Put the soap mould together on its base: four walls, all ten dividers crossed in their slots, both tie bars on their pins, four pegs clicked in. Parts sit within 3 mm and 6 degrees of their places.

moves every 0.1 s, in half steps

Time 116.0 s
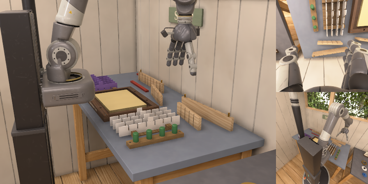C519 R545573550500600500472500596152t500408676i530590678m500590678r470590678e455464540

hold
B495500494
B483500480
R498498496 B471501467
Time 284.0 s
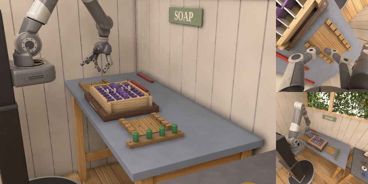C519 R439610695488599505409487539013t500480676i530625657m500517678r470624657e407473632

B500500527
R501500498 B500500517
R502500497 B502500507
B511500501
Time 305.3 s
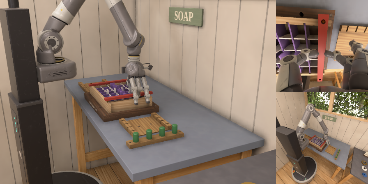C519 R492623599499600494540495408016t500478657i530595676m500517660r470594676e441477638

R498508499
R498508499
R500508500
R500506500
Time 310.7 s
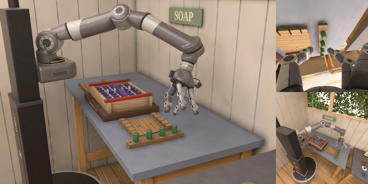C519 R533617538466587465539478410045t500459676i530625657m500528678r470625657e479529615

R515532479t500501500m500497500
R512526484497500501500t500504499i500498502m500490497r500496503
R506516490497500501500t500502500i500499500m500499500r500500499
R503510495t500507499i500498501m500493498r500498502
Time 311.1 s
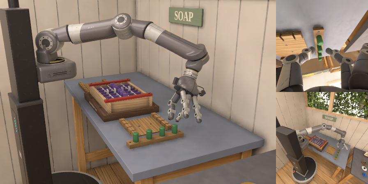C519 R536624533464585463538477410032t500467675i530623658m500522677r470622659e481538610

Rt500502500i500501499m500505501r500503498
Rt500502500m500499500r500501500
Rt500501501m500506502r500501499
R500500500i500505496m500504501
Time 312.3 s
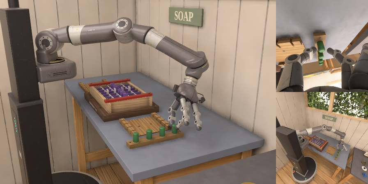C519 R536632533464585463538477411033t500470676i530624657m500527678r470625657e481543609

hold
hold
hold
Rt500506500m500495500
hold
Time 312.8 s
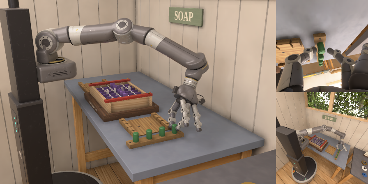C519 R536633533464585463538477411033t500471676i530624657m500527678r470625657e481543609

Rt500506500m500495500
Rt500506500m500495500
Rt500506500m500495500
Rt500505498m500494498r500499501
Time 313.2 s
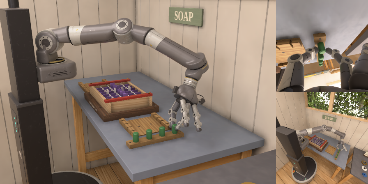C519 R536633533464585463538477411022t500477677i530624657m500522679r470625657e481543609

Rt500512495i500495504m500481492r500494505
Rt500520491i500493506m500469485r500493506
R500494500t500522490i500493506m500467484r500493506
R500480500t500523490i500492506m500467484r500492506
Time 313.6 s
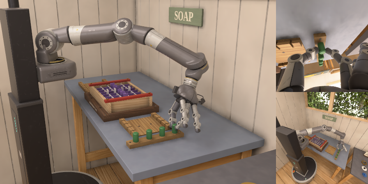C519 R536633533464585463538477411018t500478676i530619662m500520677r470618662e481543609

R500458500i500492506r500492506
R498432503500500500500i500492506r500492506
R494414518i500492505r500492505
R492404537i500492505r500492505
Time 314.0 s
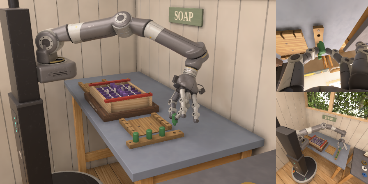C519 R535619534464586463538477411018t500478676i530609669m500520677r470609669e480534612

R484416563501500503500
R477440586i500493504m500468485r500494503
R471464604e478444589
R470484614502500501500e474452591
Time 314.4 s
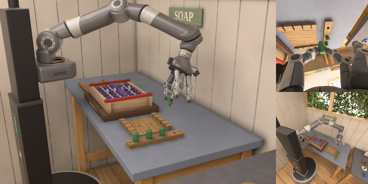C519 R531605552464586463539477411018t500479676i530601674m500520677r470601674e475518628

R468498618503500502500i500497501r500496502
R468500618
R467502620i500497501r500496502
R467502622502502504500i500496501r500497501
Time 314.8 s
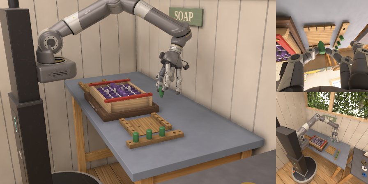C519 R525605575465586464539478411018t500478676i530598675m500520677r470598675e467509646

R468500621
R469500619
R468502618
R468506618503500502500
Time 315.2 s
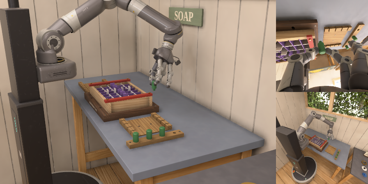C519 R517605604464586465539479410018t500478676i530594676m500520677r470595676e458503660

R472518607
R476540588
R483560564
R490576541
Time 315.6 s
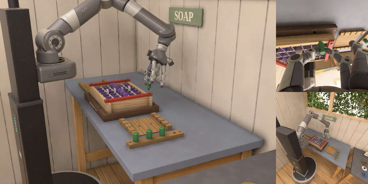C519 R512611623463586465539481410018t500478676i530594676m500520677r470595676e453505670

R495570520502500501500
R499548506502500501500
R499524502
R498508499
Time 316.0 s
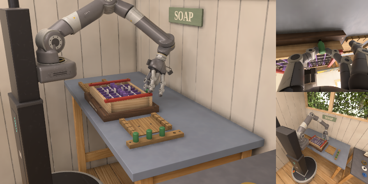C519 R511624627462586466539481410018t500478676i530594676m500520677r470595676e456511672

hold
hold
hold
R496500500499500497500
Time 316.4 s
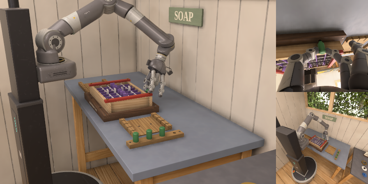C519 R510624627462586466539482410018t500478676i530594676m500520677r470595676e456511672

R492502498
R494502499499500497500
R497506498
R498508499
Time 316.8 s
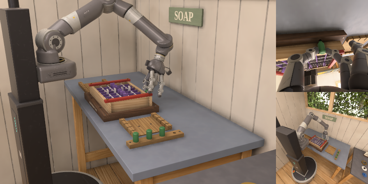C519 R509625627464587466539480410018t500479676i530594676m500520677r470595676e455510672

R498510499
R498510499
R500510500
R500508500
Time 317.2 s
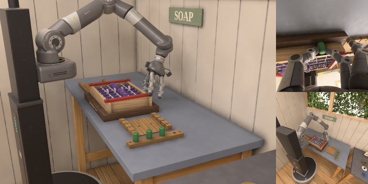C519 R509627627464587466539480410018t500479676i530594676m500520677r470595676e456511673

hold
hold
R498512499e502512508
R498520499
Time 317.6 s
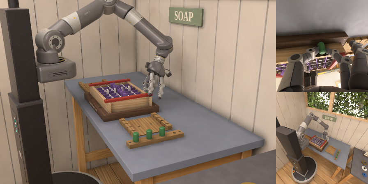C519 R509628627464587466539480410018t500479675i530594676m500520677r470595676e456512673

R498522499
R499522495
R499522495
R499514497
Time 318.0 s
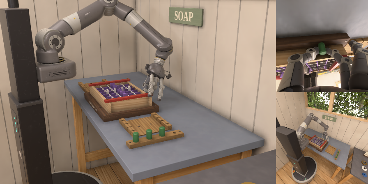C519 R509630627464587466539480410017t500480675i530594676m500520677r470597675e457514674

R499506497
R501498498
R501498498
hold
hold
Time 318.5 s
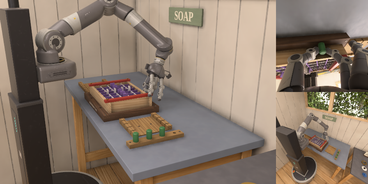C519 R509630627464587466539481410017t500480675i530594676m500520677r470597675e456513674

R501498498t500511496m500483493
R501496498t500501500m500499500r500501500
Rt500499500m500501500r500501500
R501494498t500498500m500502500r500500499
R501484498t500497499m500503499r500499500
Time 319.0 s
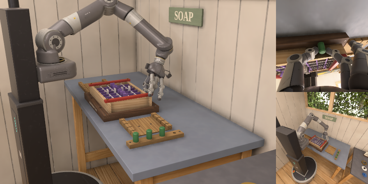C519 R509629627464587466539480410023t500476676i530594676m500522678r470596675e456513674

R498470499t500496500i500509496m500505500r500508496
R498446499t500495500i500519490m500504500r500518490
R501428494t500495500r500520488
R503430476i500516489r500516489
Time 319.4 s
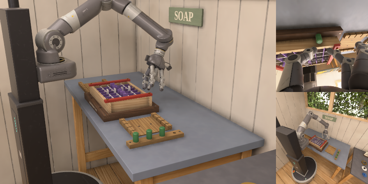C519 R509616625465587466539480410032t500471675i530611667m500526678r470614665e453506672

R505444456t500499500i500513490r500512491
R508468431499500502500i500511492
R514488406r500505496
R516498391i500503497
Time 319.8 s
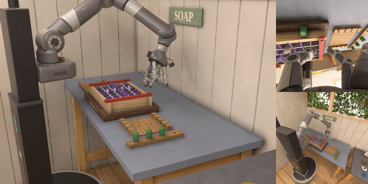C519 R511610611464587465539480410032t500471675i530624658m500526678r470624658e455502665

R516500382497500501500
R514500381i500501499
R517500380498500499500i500503497
R515500379i500503497
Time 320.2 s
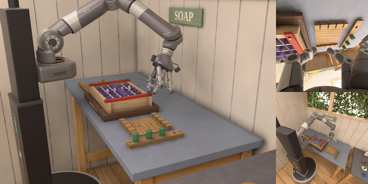C519 R515610581463586465539480410032t500471675i530621660m500526678r470624658e463506652

R515500379498500499500i500505496
R516500382i500503497
R516502382497500498500
R515506379i500504496
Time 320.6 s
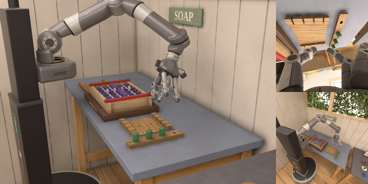C519 R519610554463586464539479410032t500471675i530620661m500526678r470624658e471511636

R516518382i500503497
R516542391
R514564406
R510580432i500503497
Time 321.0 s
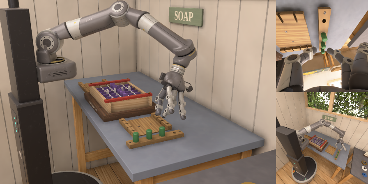C519 R522619533463585464538479410032t500471675i530619662m500526678r470624658e477523618

R508582456
R503564479i500503497
R503538495498500496500i500503497
R502516504i500503497
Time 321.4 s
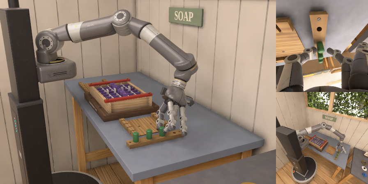C519 R523633527463585463538478410032t500471675i530617664m500526678r470624658e480534612

hold
hold
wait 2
Ri500506495
hold
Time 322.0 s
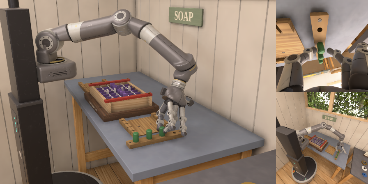C519 R523633527464586463538477410032t500471675i530616665m500526678r470624658e480533612

hold
Rt500504500i500507493m500496500
hold
hold
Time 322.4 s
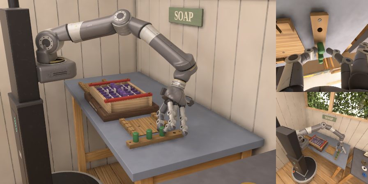C519 R523633527464586463538477410026t500474675i530619662m500523678r470624658e480533613

Rt500504500m500496500
Rt500504501m500496501
hold
Rt500502499m500495498
